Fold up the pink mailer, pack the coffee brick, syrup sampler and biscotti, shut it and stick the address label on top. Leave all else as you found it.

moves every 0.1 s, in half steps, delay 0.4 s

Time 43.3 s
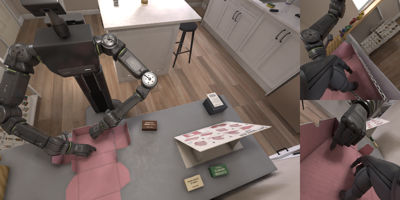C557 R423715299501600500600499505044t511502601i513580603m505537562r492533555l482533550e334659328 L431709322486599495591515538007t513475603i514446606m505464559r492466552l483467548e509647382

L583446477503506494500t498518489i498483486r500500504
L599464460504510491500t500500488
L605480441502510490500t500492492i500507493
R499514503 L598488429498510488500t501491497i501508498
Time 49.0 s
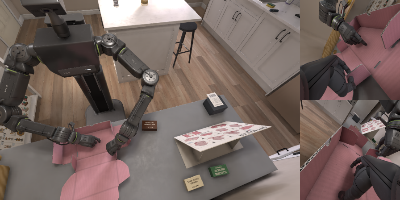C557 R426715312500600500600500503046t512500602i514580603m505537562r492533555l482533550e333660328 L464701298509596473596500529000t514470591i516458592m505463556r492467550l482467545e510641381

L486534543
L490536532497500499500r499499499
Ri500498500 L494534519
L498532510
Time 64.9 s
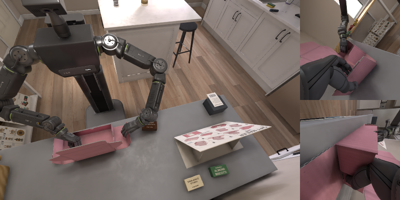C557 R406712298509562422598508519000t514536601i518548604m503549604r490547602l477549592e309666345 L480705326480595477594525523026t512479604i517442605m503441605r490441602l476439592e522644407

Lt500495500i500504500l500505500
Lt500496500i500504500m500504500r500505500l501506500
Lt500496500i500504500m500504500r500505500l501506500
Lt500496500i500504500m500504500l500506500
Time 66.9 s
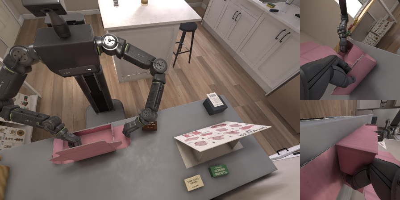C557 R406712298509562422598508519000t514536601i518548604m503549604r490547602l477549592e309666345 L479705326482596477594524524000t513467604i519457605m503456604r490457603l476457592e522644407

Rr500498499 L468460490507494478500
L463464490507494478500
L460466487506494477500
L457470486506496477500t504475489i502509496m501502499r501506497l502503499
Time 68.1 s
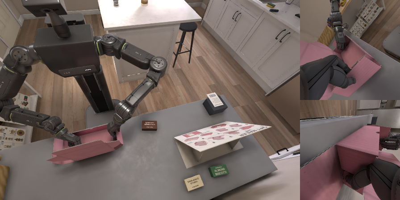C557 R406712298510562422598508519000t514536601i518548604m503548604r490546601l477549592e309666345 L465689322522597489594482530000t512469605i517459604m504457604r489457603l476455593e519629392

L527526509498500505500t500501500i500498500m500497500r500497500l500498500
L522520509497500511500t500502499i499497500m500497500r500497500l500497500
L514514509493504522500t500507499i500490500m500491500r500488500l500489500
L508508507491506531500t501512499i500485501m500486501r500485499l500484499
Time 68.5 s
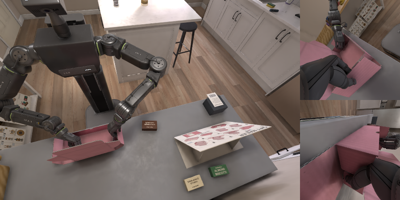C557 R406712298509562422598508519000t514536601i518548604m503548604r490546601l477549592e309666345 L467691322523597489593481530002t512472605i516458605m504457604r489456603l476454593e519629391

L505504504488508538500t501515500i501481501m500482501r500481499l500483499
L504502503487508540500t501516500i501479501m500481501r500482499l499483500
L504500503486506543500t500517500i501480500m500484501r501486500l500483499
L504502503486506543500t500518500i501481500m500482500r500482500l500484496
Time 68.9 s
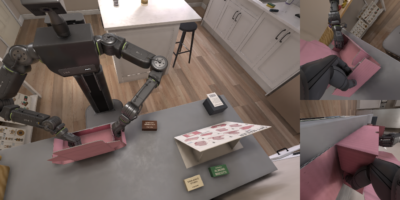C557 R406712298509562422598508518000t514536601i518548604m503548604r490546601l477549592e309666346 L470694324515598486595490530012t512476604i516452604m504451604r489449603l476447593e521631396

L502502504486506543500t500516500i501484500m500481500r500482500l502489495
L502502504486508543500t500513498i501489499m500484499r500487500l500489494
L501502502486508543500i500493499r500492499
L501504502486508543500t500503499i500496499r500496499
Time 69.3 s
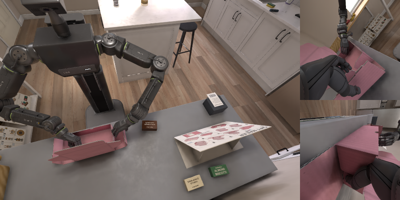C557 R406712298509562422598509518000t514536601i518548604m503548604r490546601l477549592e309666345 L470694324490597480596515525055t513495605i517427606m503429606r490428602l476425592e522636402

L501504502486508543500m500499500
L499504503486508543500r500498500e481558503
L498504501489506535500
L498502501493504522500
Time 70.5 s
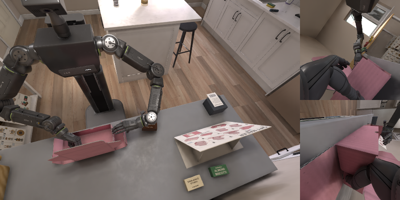C557 R406712298509562422598509518000t514536601i518548604m503548604r490546601l477549592e309666345 L470695325442575469576564511081t512511603i518411604m503410605r489410602l477415587e518654407

L474528493
L466510491
L463488490
L466472491
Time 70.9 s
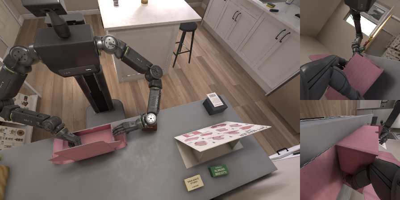C557 R406712298509562422598509518000t514536601i518548604m503548604r490546601l477549592e309666345 L469701325442575469576564511081t512511603i518411604m503410605r489410602l477415587e516658407

L465464489
L462462488t501497501
L457466486
L452472486
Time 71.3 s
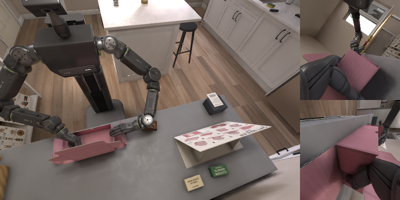C557 R406712298509562422598509518000t514536601i518548604m503548604r490547601l477549592e309666345 L465702323442575469577563511081t512512603i518411604m503410605r489410602l477415587e514662406

R495510498495500498500 L450480486t500496501
R495508498497500499500 L450486486e494500480
R495506498500500500500 L463490490t501496501
R495502498503500501500 Lt501495502
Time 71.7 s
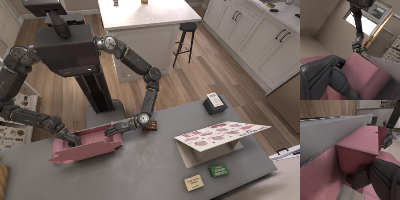C557 R406712298509562422598509518000t514536601i518548604m503548604r490546601l477549592e309666345 L459696321442576469577563511081t513513602i518411604m503410605r489410602l477415587e514661405

R496500500504500500500r500499500
R496498500504500500500
R496498502504498500500t501512495i499492497m501497499l500498500 Lt500496501
Ri499491497
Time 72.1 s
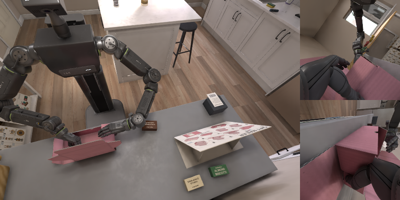C557 R406712298508564423598509518000t514536601i518548604m503548604r490546601l477549592e309666345 L452694319442576469577563511081t513512603i518411604m503410605r489410602l477414587e513661403

Rr500498499
Ri500490497m500497499 Lt499498500
Rt502513495l500499500
Lt499498500
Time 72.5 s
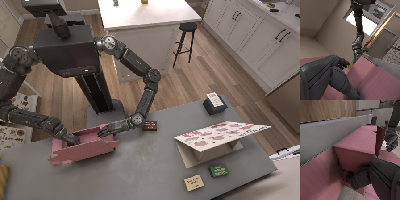C557 R405712298508566425598509519000t513537601i517548604m504548604r490546602l476548592e309664344 L451694319442576469577563511081t514510604i518411604m503410605r489410602l477414587e513661402

Rm500497499r500499500
Lt499497500
Rt501514494i499489496m500496499l501499500
hold
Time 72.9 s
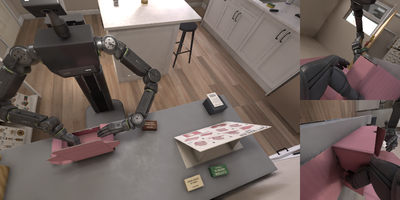C557 R405712298509566426598509519000t514537602i518548604m504547604r489546601l476547592e308664343 L451693319442576469577563511081t513510603i518411604m503410605r489410602l477414587e513661402

Lt499497501
hold
Lt500497501
hold
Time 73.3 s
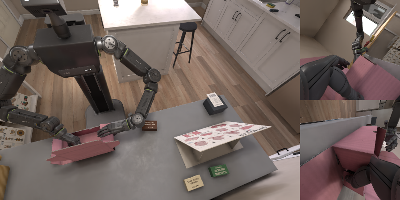C557 R405712298509566426598509520000t514537602i517548605m504547604r489546602l477546592e308664343 L451694319442576469577563511081t513508603i518411604m503410605r489410602l477414587e513661402

Lt500498500
hold
Lt501498500
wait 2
Rt501515493i500488495
hold
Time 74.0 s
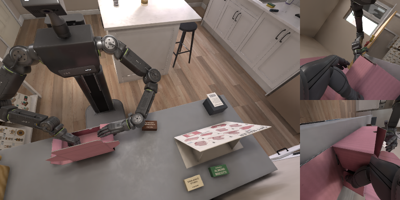C557 R405712298509566426598509520000t513537602i517548605m503547604r489546602l477545592e308664343 L451694319442576469577563511081t512508603i518411604m503410605r489410602l476413586e513661402

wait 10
L498502501t500493503i500504501m500505500r500505500l500504502
L500504500t500494502i500510501m500510500r500510500l500508504
L500506500t500495501i500512501m500512500r500512500l500510505
L501506502t500499500i500512500m500512500r500512500l500508503
L501508502t499498500i500501500m500499500r500505500l500502501
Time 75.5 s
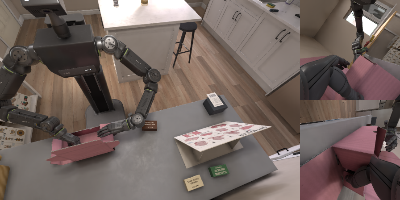C557 R405712298509566426598509519000t513537602i518548605m503547604r489546602l477545592e308664343 L451694319442575469577563511081t513508603i518411604m503411605r489410602l476413586e513661402

L501508502t500491502i500499501m500498500r500502500
L501508502
L501506502t500488501i500503500m500503500r500503500l500502501
L501506502m500503500
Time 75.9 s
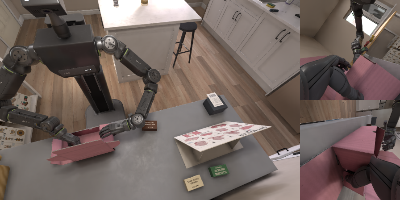C557 R405712298509566426598509519000t513537602i518548605m503547604r489546602l477545592e308664343 L452695319442575469577563511069t513506604i518425605m503424605r489424602l477424591e513661402

L500506500r500502500
L500504500t500495500i500501500m500502500r500501500
Lt500495500i500502500m500502500r500502500l500502500
Lm500503500
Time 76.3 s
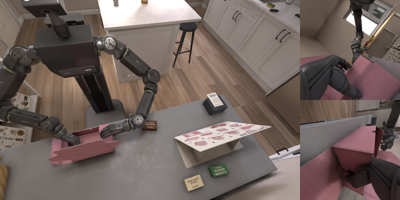C557 R405712298509566426598509520000t513537602i518548605m503547604r489546602l477545592e308664343 L452696319442575469577563511063t513498605i518424606m503422605r490425602l477424591e513662403

Lt500495500i500502500r500503500l500502500
Lt500495500i500502500m500502500l500502500
Rt502516492r500500501 Lt500495500i500502500m500502500r500502500l500502500
Lt500494500i500502500m500502500r500502500l500502500
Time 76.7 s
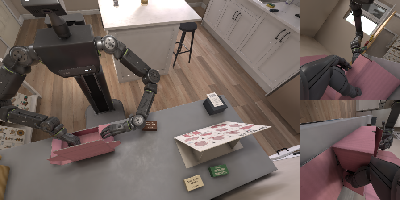C557 R405712298509566426598509519000t513537602i518548605m503547604r489546602l477545592e308664343 L452697319442575469577563511057t513495605i518427606m503425605r490428602l477427592e512662402

L496500500503498492500i500502500m500502500r500502500l500502500
Rr501496498 L492504497507496478500i500503500m500502500r500502500
L489506497509494466500t500494500m500502500r500502500
L487508496512492458500m500502500r500502500l500502500
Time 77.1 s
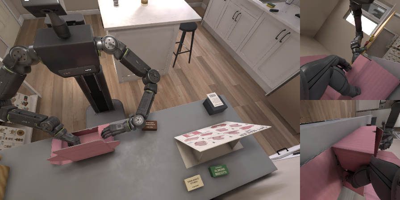C557 R405712298509566426598509520000t514537602i518548605m503547604r489546602l477545592e308664343 L452697319442576469577563511053t513493605i517429606m503427605r490430602l477429592e512662402

Ri499487495r500499499 L487508497514492457500t500494499i500503499r500502500
L489510497514492457500t500494499m500502499r500502500l500502500e510444463
L490512498514492457500t500493499i500503499m500503499r500503500l500503500
L492514497513492455500t501493499i500504500m500504500r500504500l500504500
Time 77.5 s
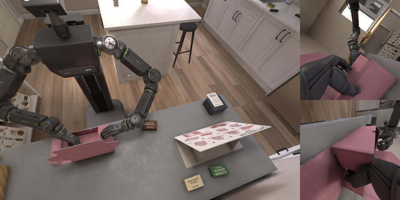C557 R405712298509566426598509519000t514537602i518548605m503547604r490545602l477545592e308664343 L452698319453584471584552515049t513491605i517431606m504429605r490432602l477431592e514659401

Rr500500501 L495518498512492458500t501493499i500504500r500504500
L499522498510494463500i500504500m500503500r500503500l500503500
L503524501509494473500t501493500i500504500m500503500r500503500l500503500
Rm500497499r500497499 L505520502t501492500i500504500m500504500r500503500
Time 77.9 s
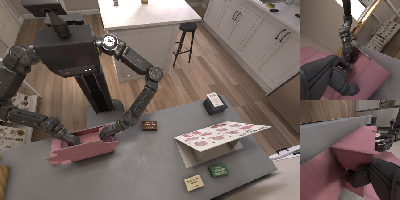C557 R405712298509566426598509519000t514537602i517548605m503547604r490545602l477545592e308664344 L451701318478595476593527523043t512488604i518433605m504432604r490435602l477434592e516650396

L506518503499500494500t501491499i500505500l500503500
L509514504494500497500t500490499i500505500m500504500r500503500l500503500
L509516504485502497500t500489498i500506499m500504499r500503500l500504500
L509516504473502496500t500489498i500507499m500505499r500504500
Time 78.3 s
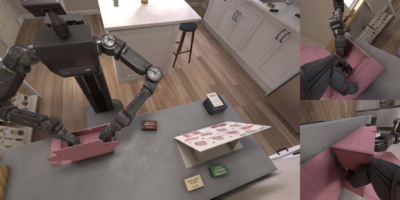C557 R405712298509566426598509519000t514537602i517548605m503547604r490546603l477545592e309664344 L452704318498598482596507527035t513484604i518438605m504436605r490439602l477438592e515644390

L510516506461502495500t501490497i500508498m500505499r500504500l500504500
L510514506457502495500t501490498i499508499m500504500
L508514507458504497500t501490498i499510498m500504500r500502500e513510538
L507514505462506500500t501490498i499512497m500505499r500502500l500502500
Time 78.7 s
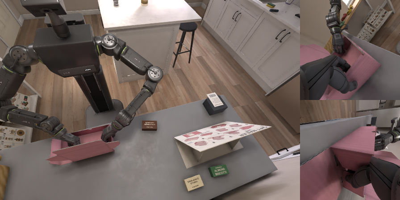C557 R405712298509566426598509520000t514537602i517548605m503547605r489545602l477545592e309664344 L453707318501597477596506527024t513477603i518442605m504441604r490443602l477441592e515645391

L506514503468508503500t502488497i500514496m500506498r500503500l500502500
L504512503471510506500t502488496i500515496m500507498r500503500l500502500
L504512503476508506500t502487496
Lt502486495i499515496r500504498
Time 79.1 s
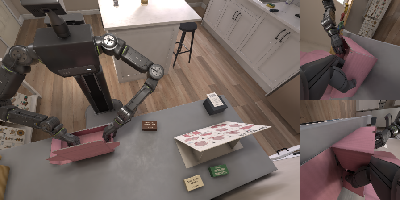C557 R405712298509566426598509519000t514537602i517548605m503547605r489545602l477545592e309664344 L454708318502589454597510523018t512473603i517442605m504443605r490446602l477444592e518647397

Lt503485495r500505498
L502510499t503483494i500516495m500507497l499502500
L502510499
L502512499t504482493i500517494m501508497
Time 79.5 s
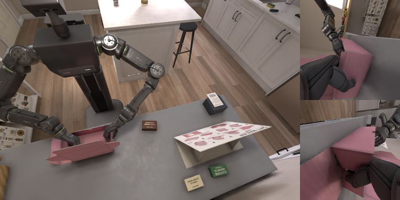C557 R405712298509566426598509520000t514537602i517548605m503547605r489545602l477545592e309664343 L455709318496580440597517516015t512472602i518444605m503446605r490447603l477447592e519648402

L502514499
Rt501516492i499486494r500499500 L500516500t505481493i499517494
L499520498
L499524498t506481493i499516494m500507497r501505498
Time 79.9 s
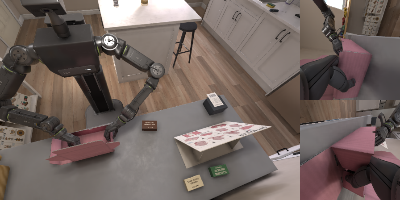C557 R405712298509566426598509519000t514537602i517548605m503547605r489545602l477545592e309664343 L455709318496579439597517516012t511471602i518446605m503447604r489448602l477448592e519648403

Lt505477489i499513495m500505498r501504499
L497520499
hold
Lt506479490l501502499
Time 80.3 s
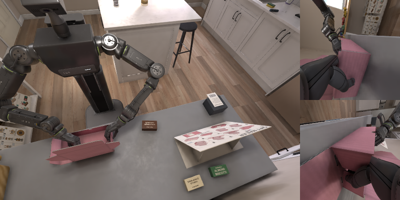C557 R405712299509566426598509519000t513537602i516548605m503547605r489545603l477545592e309664343 L455710318496579439597517516007t511469602i518449604m504449604r489449602l476448592e519649403

hold
hold
L495520498t506483493i499509497m500503499
L495524498t505485494i499507497m500502499r500503499l500501500
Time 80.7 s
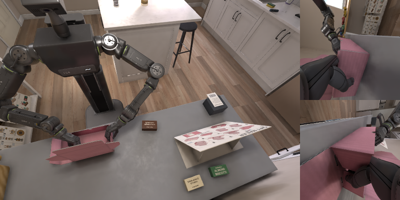C557 R405712299509566426598509520000t513537602i516548605m503547605r489545603l477545592e309664343 L455710318496579439597517516004t509467601i518451603m504450603r490450602l476448592e519649403

Lt505487495i500506498m500501500r500502499
Rt500515492i501485493 L496526497t505488496i500505498
L496526497t505489497
Lt505490497i500504499m500501500
Rt500516492i499487494 L497526499r500501500
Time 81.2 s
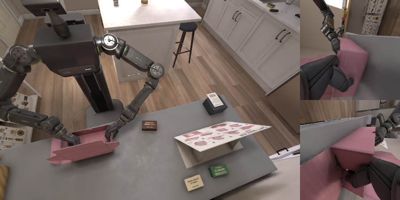C557 R405712299509566426598509519000t513537602i516548605m503547605r489545603l477545592e309664343 L455710319496579439597517517004t509467601i517451603m504450603r490450602l476448592e519649402

L497526499
Lt505490497
hold
Li500503499
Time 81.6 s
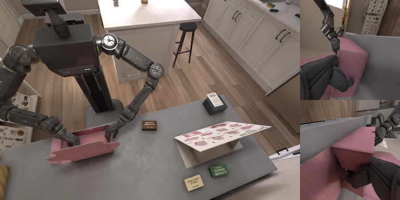C557 R405712299509566425598509519000t513537602i518547605m503547605r489545603l477545592e309664343 L455711318496580440597517517005t509469601i517451603m504450604r490450601l476448592e519649402

Ll501501500
Lm499500500
hold
Lt504492498i500502499m500500499
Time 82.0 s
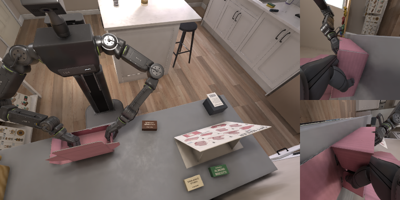C557 R405712299509566425598509519000t513537602i518547605m503547605r489545603l477545592e309664343 L455711318496580440597517517006t509469602i517451603m504450604r490450602l476448592e518650402

L497518499t501497500i500501500m501500500
L497514499t500500499i500500501r500499500l499500500
L497512499t500500499i500501500r500499500
Lt500499499i500500499r500499500
Li500500499r500501500
Rt501517492i499486494r500500501 Lr500501500l501500500
Lt504505503i500494502m499497502r500497500l501497500
Lt504499501i500497501m499498501r500501500l501501500
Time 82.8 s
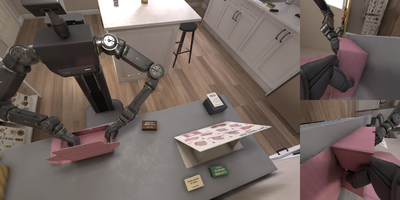C557 R405712299509566426598509519000t513537602i518547605m503547605r489545603l477545592e309664343 L455711318496580441597517517008t509471602i517451604m504450604r490449602l476448592e518650402

Rt501515493i500487494m500498499r501497498 L500512500496500497500t504493499i500501500m499500500
Lt501501501i500499501m500498500r500498500l500497500
Rr500499499 Ll500496500
Rr500498499 Lt501504501
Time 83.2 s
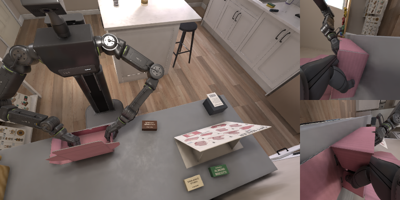C557 R405712299509566426598509519000t513537602i517548605m503547605r489545604l477545592e309664343 L455711318496580440597518516010t509472602i517450604m504449604r490450602l477448592e518650402

hold
Rt500508497i499493498m500499500r500499500 Lt500501500
Rt499500500i499500500m500499500r501500500
Rt500499500i500501500m500501500r500501500l500501500 Lt500499500
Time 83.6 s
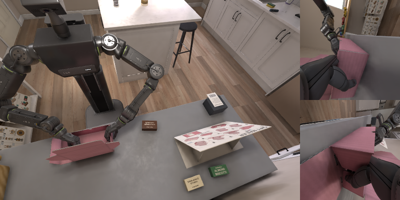C557 R405712299509566426598509519000t514537602i519548605m503547604r490544603l477545592e309664343 L455711318496580440597517516014t512474604i518448605m503447605r490448602l477446592e518650402

Rt500498500i500502500m500502500r500502500l500502500
Rt500498500i501502500m500503500r500503500l500503500
Rt500498500i500503500m500504500r500504500l500504500
Rt499492501i500505500m500505500r500509499l500508500
Rt499490501i499503500m500505500r500507499l500506500
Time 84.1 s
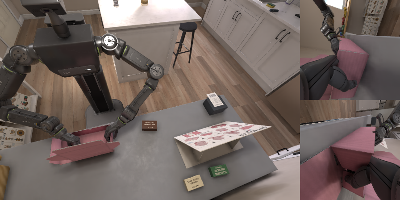C557 R405712299509566426598509519001t514535603i519549605m503547605r490545603l477546592e309664344 L455711318496580440597517516017t513476604i518447606m503446605r489446602l477444592e518650402

Rt498489501i499502500r500506500l500506500
Rt499494501l500504500
R497486506504498498500t500494501i499505500m500505500r500506500l500507500
R489460514510496497500t500491500i499511500m500510500r500509500l500510500
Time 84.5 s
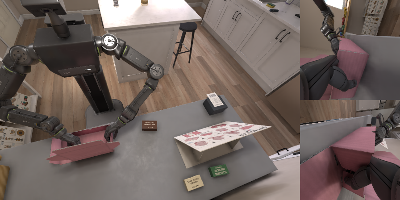C557 R405712298509566426598509519009t514530603i519553605m503552605r489551602l477552592e309664343 L455711318496580440597517516016t513475604i518447606m503446605r489446602l477444592e518650402

R482438523516492496500t500492500r500509500l500510500
R478426527520490494500r500506500
R473430525524488494500i500502500
R465438516529488494500
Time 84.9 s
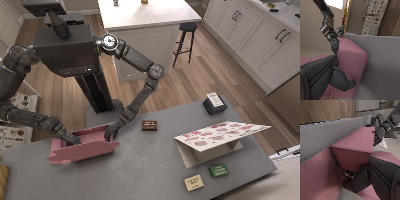C557 R405711299510567426598508520022t513521604i518556605m503556605r489557602l477559592e308663343 L455711318496580440597517516016t513475604i518447606m503446605r489446602l477444592e518650402

R455452501534490496500
R445466486541492497500
R437476474546494497500
R433482467547494496500
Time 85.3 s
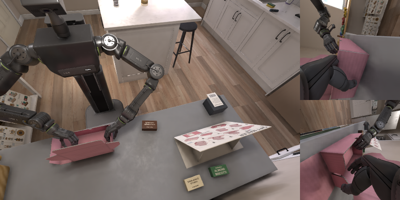C557 R401699304516575435596502526037t512514604i517565605m503564605r489565602l477567592e302654342 L455711318496580440597517516016t513475604i518447606m503446605r489446602l477444592e518650402

R432484465547492496500
R431486463549492495500
R436494468546492492500
R443512473540492486500
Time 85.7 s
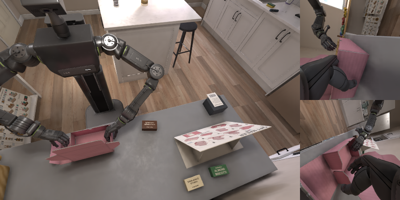C557 R392694302520587455595494531038t512514604i517565605m503564605r489565602l477567592e296641342 L455711318496580440597517516016t513475604i518447606m503446605r489446602l477444592e518650402

R459520481530492484500
R476516488
hold
hold
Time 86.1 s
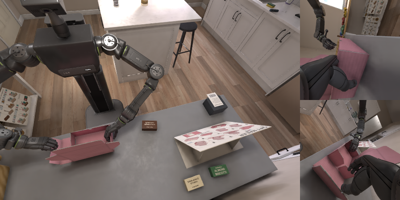C557 R380693297525595481593482532038t512514604i517565605m503564605r489565602l477567592e294639343 L455711318496580440597517516016t513475604i518447606m503446605r489446602l477444592e518650402

hold
hold
R504512503t500505500i500495500m500496500r500495500l500496500
R507526505499502503500
